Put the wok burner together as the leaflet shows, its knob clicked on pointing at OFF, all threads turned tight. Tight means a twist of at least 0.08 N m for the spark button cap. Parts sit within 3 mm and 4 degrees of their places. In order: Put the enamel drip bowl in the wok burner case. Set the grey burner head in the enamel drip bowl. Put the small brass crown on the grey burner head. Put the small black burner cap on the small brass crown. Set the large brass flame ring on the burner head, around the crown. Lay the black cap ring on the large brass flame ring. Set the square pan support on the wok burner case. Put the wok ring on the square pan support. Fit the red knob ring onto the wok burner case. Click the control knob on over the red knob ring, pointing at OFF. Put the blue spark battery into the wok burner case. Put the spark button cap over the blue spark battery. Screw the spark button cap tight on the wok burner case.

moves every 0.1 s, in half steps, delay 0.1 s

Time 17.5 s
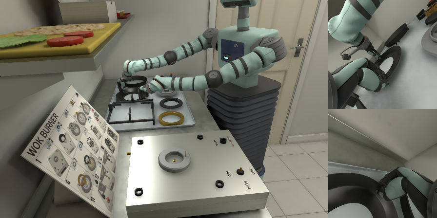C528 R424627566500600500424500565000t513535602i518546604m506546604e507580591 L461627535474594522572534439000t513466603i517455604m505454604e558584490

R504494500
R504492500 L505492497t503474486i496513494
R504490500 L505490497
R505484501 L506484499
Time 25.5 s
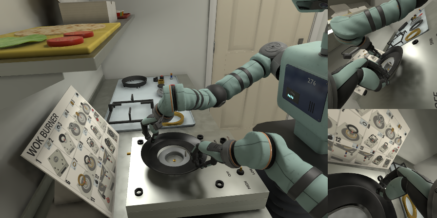C528 R484603394502600499423502564000t512535602i516545604m505545604e546582435 L520602363473594522573534440000t514467603i524457604m506455604e592582281

hold
hold
Lt503472484i493513493m498509495
hold
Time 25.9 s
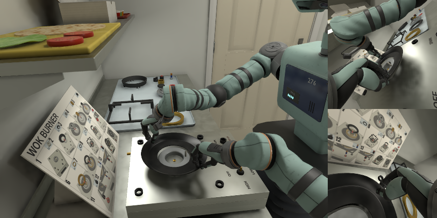C528 R483603394502600499423502564000t512535602i516545604m505545604e546582435 L520603363473594522572534440000t514467603i522457604m506455604e592582281

hold
hold
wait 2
R503496505t502521490i501485493m499484488 L500496504
R502496508 L500496507
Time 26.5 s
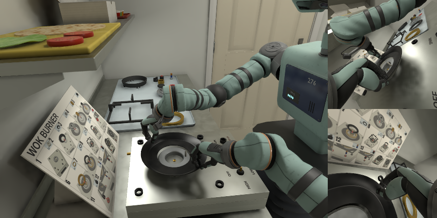C528 R483603394502600499423502564000t512535602i516545604m505545604e546582435 L520603363474594522572534440000t512466603i519457604m505455604e592582281

hold
Ri500486493m500485490
L504496502
Ri499488494
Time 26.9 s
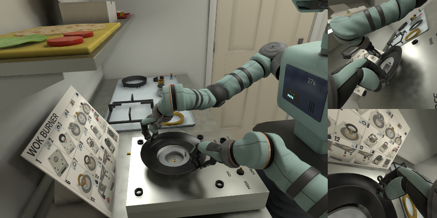C528 R483603395502600499423502564000t512535603i520545604m504545604e546582436 L520603364474594522572534440000t512466603i519457604m505455604e591582281

Ri498492496
R505496501 L503496501
R507498500i499489495 L504496500
L504498500
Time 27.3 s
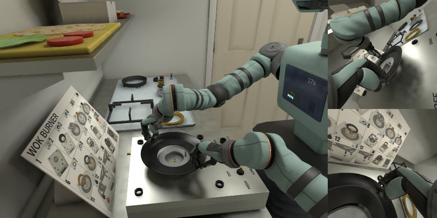C528 R484603394502600499423502564000t512535603i520546604m504546604e546582436 L520603363474594522572534440000t512466603i519457604m505455604e592582281

R505498501i498491496m500485489 L504500500i498512494m500510495
R505502501 L503502501
R504506502 L504506502
R502508503 L504508502
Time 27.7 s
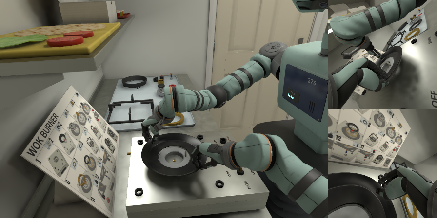C528 R484605394502600499423502564000t512535602i521546604m504546604e546583436 L521604363473594522572534440000t513466603i519457604m506455604e593583281

R502506503 L504508502
R504506502 L504508502
R504506502 L503506501
R502506503 L503506501
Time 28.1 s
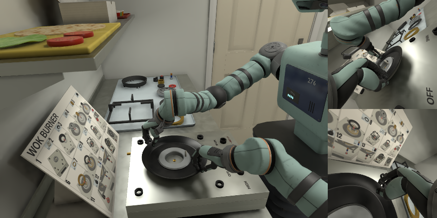C528 R484607394502600499423502564000t512535603i521546604m504546604e547584436 L521607363473594522572534440000t513466603i519457604m506455604e593584282

R502504503 L502506503
R502502503 L502502503t505472483
L504498502
hold
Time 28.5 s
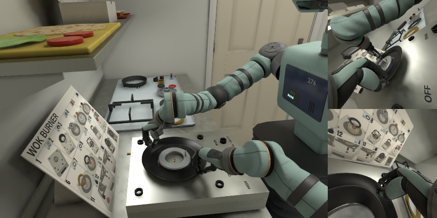C528 R484608394502600499423502564000t512535603i521546604m504546604e547584436 L521608363473594522572534440000t513466603i519457604m507455604e594585282

L503498501
hold
Rt503520490i497490495m500484488
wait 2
Rt502514494i499493497m500489493 Lt503481491i498508497m498507497
Rt501503499i500498500m500497499 L502496503t501495498i500502499m499502499
R504496502t500499500i500501500m501501500 Lt500501500i500499500m500499500
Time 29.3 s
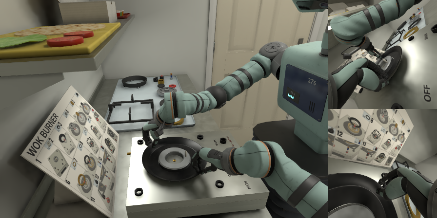C528 R484608394502600499423502564000t512535603i520546604m502546604e547584436 L521608363473594522572534440000t513466603i519456604m506454604e594585282

Rt500499500i500501500m501501500 Lt500501500i500499500m501498500
R504496502t500498500i500502500m501502500 Lt500501500i500498500m501497500
Rt500498500i500502500 Lt500502500i500498500m501497500
Rt501491501i500507500m501507500 Lt500506500i500493500m500494500
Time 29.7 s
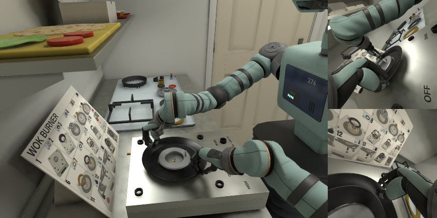C528 R484608394502600499423502564004t512533603i520549605m504549605e547584436 L521608363474594522572534440003t512469603i519454604m507452604e593585282

Rt501483501i500513500m501514500 Lt500507501i500493501m499494501
Rt501480501i500517500m501518500
Rm501513501 Li500497501
Ri500507500
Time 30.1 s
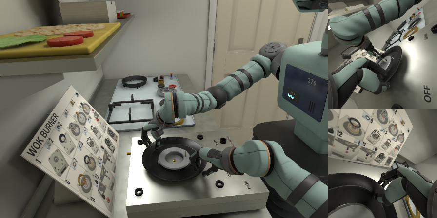C528 R484608394501600499423502564036t513515604i520564605m505564605e547584436 L521608363474594522572534440016t512475604i520447605m506446605e593585282

hold
hold
hold
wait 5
R502494503 L503494501
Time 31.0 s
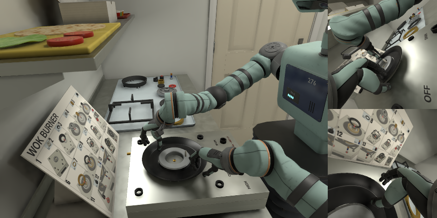C528 R484608394501600499423502564045t513510604i520568605m506568605e547584436 L521608363474594522572534440018t512476604i519446606m506446605e593585282

R502490503 L503490501
R504484502 L501484502
R504474502 L502474503
R504462507e493484500 L501458502
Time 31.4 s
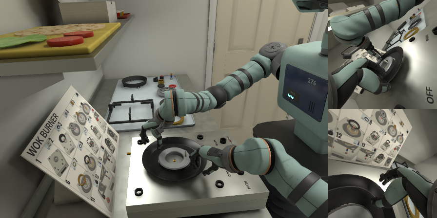C528 R484605394501600499423501564045t513510604i520568605m506568605e547583436 L521605363474594522572534440018t512476604i519446606m506446605e593583281

R506456522 L501448497499500498500
R508462558500504500500 L500444488498500497500
R510474589500508500500e523554512 L498450480495498496500
R511490611500508500500e536568507 L497462474495496496500
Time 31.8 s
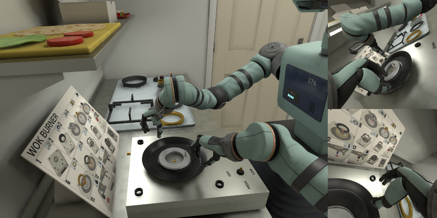C528 R485598405501600499425502566045t513510604i520568605m506568605e548589438 L520594360476595520574531440018t512476604i519446606m506446605e591573279

R514504624500510500500e535566517 L496472470497496495500
R514508628503512501500e526554533 L497476467494496494500
R514510628504510500500e518542543 L495478468494496494500
R513508626502510499500e516536544 L496476470494496494500
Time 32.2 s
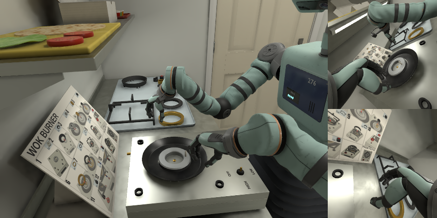C528 R487599432501600498430502571045t513510604i520568605m506568605e555601444 L519589352479597516577526441018t512476604i519446606m506446605e593566276

R512508625503510501500e512530549 L496476470494496494500
R513508626503510501500e508526562 L495476468496498493500
R513506626502510499500e505520573 L497478467496498493500
R512506625502510499500 L498478469494496494500
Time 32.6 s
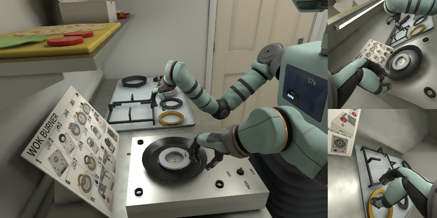C528 R490601460501600498435502576045t513510604i520568605m506568605e557607457 L518585345484598512579520442018t512476604i519446606m506446605e595559275

R512506625503510501500 L496476470494496494500
R512508625501510502500 L496476470494496494500
R512508625500510500500 L495476468495496496500
R512506625500510500500 L497476467495496496500
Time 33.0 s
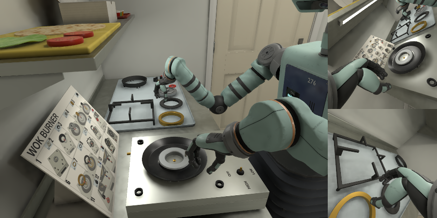C528 R492604488500600499441501581045t513510604i520568605m506568605e560610474 L517580337488599508581514444018t512476604i519446606m506446605e596555274

R511506623501510502500 L497476467496496493500
R513506622503510501500 L497476467496496493500
R513506622503508501500e527480591 L496476470494496494500
R513506622501508502500e531474593 L498478469494496494500
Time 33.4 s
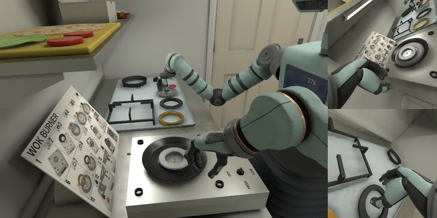C528 R494606515500600500447500585045t513510604i520568605m506568605e565607493 L516575330493600505584509446018t512476604i519446606m506446605e597551274

R513506622500510500500e530470584 L497478467496496493500
R514506624500510500500 L497478467496496493500
R513504617501508502500 L495478468494496494500
R511504607501508502500 L496480470495498496500
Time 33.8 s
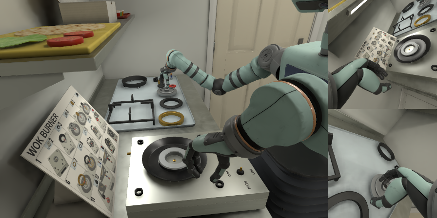C528 R496607542500600499453501588045t513510604i520568605m506568605e571600510 L515571322498600501586502448018t512476604i519446606m506446605e597548274

R510504589501508502500 L499482475498498497500
R508502565501506502500 L501486481498498497500
R505500541 L499490487498498497500
R503500521501502502500 L500494493
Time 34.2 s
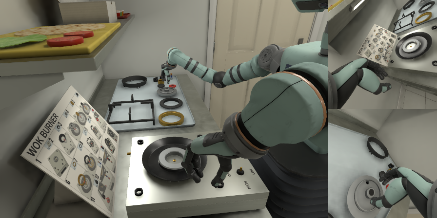C528 R498608558500600499457501590045t513510604i520568605m506568605e573594516 L514568318501600500586499449018t512476604i519446606m506446605e596546274

hold
R503498501
hold
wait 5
R501498497 L503498498
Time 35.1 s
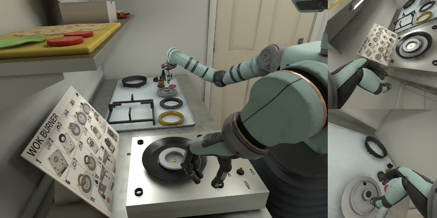C528 R498609559499600500458500591045t513510604i520568605m506568605e574594517 L514568318501600500586499449018t512476604i519446606m506446605e596546274

R501498495 L502498496
hold
R502496499
hold
hold
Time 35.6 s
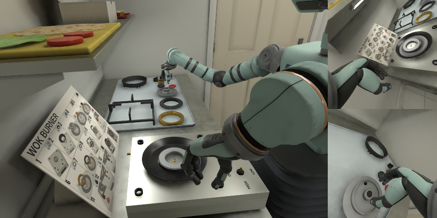C528 R498609558499600500457500591045t513510604i520568605m506568605e574594516 L514568317501600500586499449018t512476604i519446606m506446605e596546274

R503506501
R504516500
R504530500502500499500
R503540501e513508502
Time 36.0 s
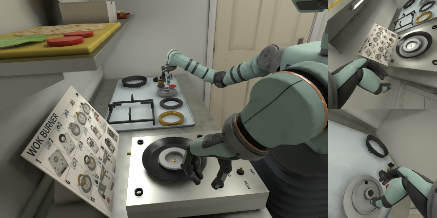C528 R498613558500600500458500591045t513510604i520568605m506568605e575596516 L514568317501600500586499449018t512476604i519446606m506446605e596546274

R503542501
R503536501
R502526499
R502518499
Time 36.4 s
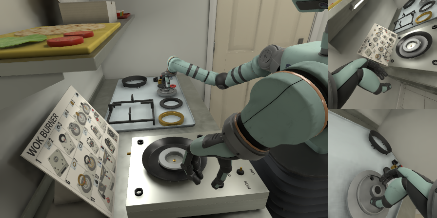C528 R498622559500600500458500591045t513510604i520568605m506568605e577597516 L514568317501600500586499449018t512476604i519446606m506446605e596546274

R503508498
R502500499
R502498499
hold
hold
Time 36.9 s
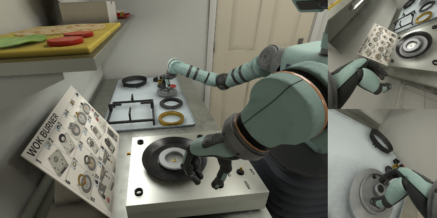C528 R498624558500600500457500591045t513510604i520568605m506568605e578598516 L514568317501600500586499449018t512476604i519446606m506446605e596546274

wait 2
Rt500505501i500496501m500496500
Rt500506501i500495501m500495500
Ri500495500m500495500
Rt500505500i500493500m500495500
Rt500505500i500493500m500495500
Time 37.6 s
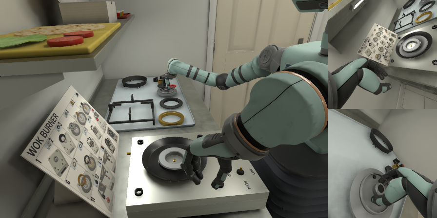C528 R498623558500600500457500591035t513516605i520563606m506563605e578598516 L514568317501600500586499449018t512476604i519446606m506446605e596546274

Rt500505500i500494500m500494500
Rt500505500i500498500m500499500
Rt500507499i499495499m500497499
Rt501517495i498490497m500492497
Rt502526491i498485496m499487495
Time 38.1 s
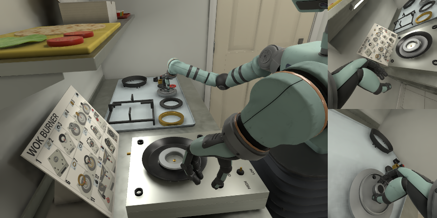C528 R498624558500600500457500591025t513520605i520557606m505558605e578598516 L514568317501600500586499449018t512476604i519446606m506446605e596546274

Rt503527490i498485495m499487495
Rt503527490i498484495m499486495
Rt503527490
R503494501
hold
R502490499
R502486499
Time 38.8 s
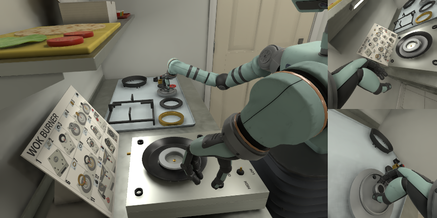C528 R498623559500600500457500591024t513521605i521557606m505558605e578598516 L514568317501600500586499449018t512476604i519446606m506446605e596546274

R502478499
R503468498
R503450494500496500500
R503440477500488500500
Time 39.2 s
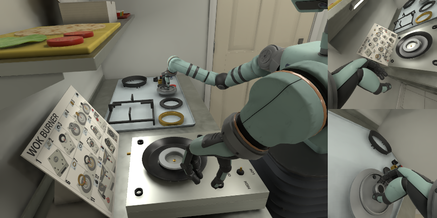C528 R498617558500600500456500590023t513521605i521555605m504558606e577597517 L514568318501600499586499449018t512476604i519446606m506446605e596546274

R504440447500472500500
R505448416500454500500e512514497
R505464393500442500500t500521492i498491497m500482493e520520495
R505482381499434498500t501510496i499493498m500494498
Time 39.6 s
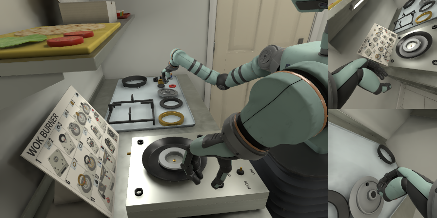C528 R498607542499600501431499572000t514540599i519546603m504545601e579600516 L514568317501600500586499449018t512476604i519446606m506446605e596546274

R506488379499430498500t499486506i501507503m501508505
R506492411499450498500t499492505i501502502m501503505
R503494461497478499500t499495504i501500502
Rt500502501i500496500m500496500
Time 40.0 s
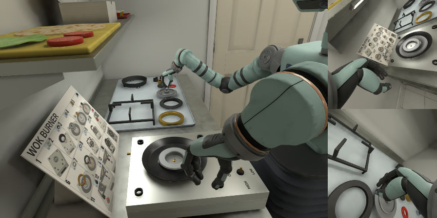C528 R499605523500600501410499543004t513532604i520548605m505548605e582603514 L514568317501600500586499449018t512476604i519446606m506446605e596546274

Rt500504500i500495500m500495500
R503496501500502500500t500499500i500499500m500503500
R502498511500508500500t500490500i500509500m500510500
R501500525500518500500t500484500i500515500m500515500
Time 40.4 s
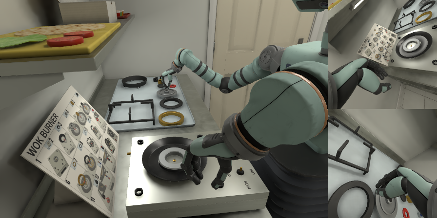C528 R499605524500600500411500546004t513531604i520547605m505549605e581602514 L514568317501600500586499449018t512476604i519446606m506446605e596546274

R498502540500530500500t500482500i500519500m500517500
R496504553500540500500t500485500i500515500m500514500
R496504560500546500500
R495504563501550502500i500504500
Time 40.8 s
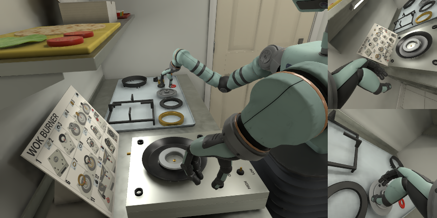C528 R498607535500600500427500569041t513513605i520566605m505567605e578601514 L514568317501600500586499449018t512476604i519446606m506446605e596546274

R496504560501548502500
R496502553500542500500
R498500540500532500500
R501500530503522501500
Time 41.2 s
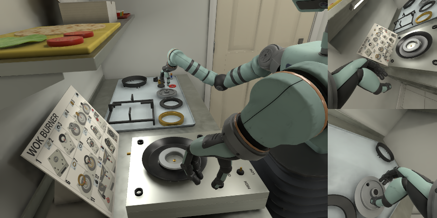C528 R496608547500600499452501588044t513511604i520568606m505568605e573597513 L514568317501600500586499449018t512476604i519446606m506446605e596546274

R502498515503512501500
R503498505
R503498501500502500500
hold
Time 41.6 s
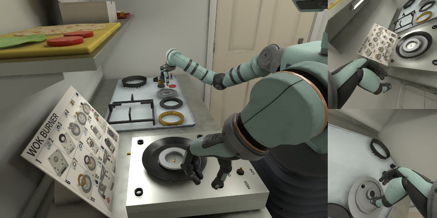C528 R496608549500600500457500591044t513511604i520568606m505568605e572597513 L514568317501600500586499449018t512476604i519446606m506446605e596546274

hold
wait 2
R505508504
R506520510
R508534514
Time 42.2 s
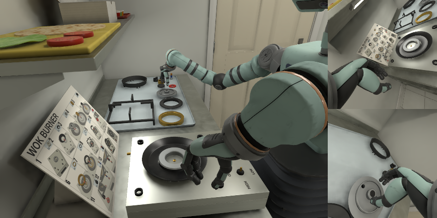C528 R497610550500600500458500591044t513511604i520568606m505568605e574597514 L514568317501600500586499449018t512476604i519446606m506446605e596546274

R509544511
R507544508
R503536505
R504526502
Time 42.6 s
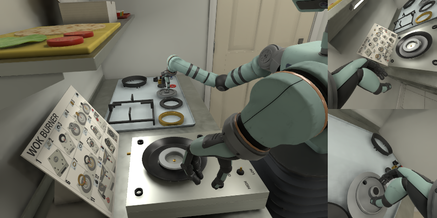C528 R498620552500600500458500591044t513511604i520568606m505568605e577600514 L514568317501600500586499449018t512476604i519446606m506446605e596546274

R503516501
R503506501
R503500501
hold
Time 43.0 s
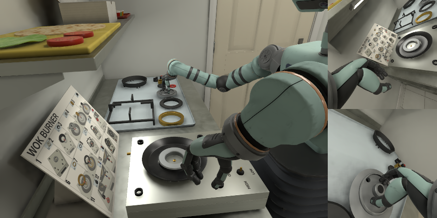C528 R498623552500600500458500591044t513511604i520568606m505568605e578600514 L514568317501600500586499449018t512476604i519446606m506446605e596546274

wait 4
Rt500506500i500495500m500495500
hold
Rt500506500i500495500m500495500
Rt500504500i500494500m500495500
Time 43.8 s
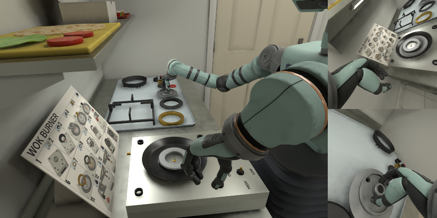C528 R498623552500600500458500591036t513516605i520564606m505564605e578600514 L514568317501600500586499449018t512476604i519446606m506446605e596546274

Rt500504500i500494500m500495500
Rt500504500i500494500m500495500
Rt500499500i500494500m500495500
Rt500506499i500496499m500498499
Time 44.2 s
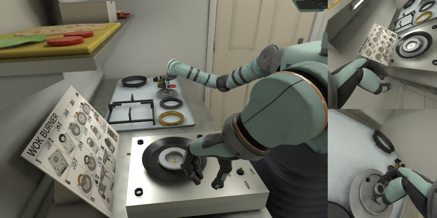C528 R498623552500600500458500591028t513518605i520558606m505558606e578600514 L514568317501600500586499449018t512476604i519446606m506446605e596546274

Rt501520495i499491497m500493497
Rt503532489i498486495m499488495
Rt504533486i498485494m499486494
Rt504533486i497483494m499484494
Ri497482494
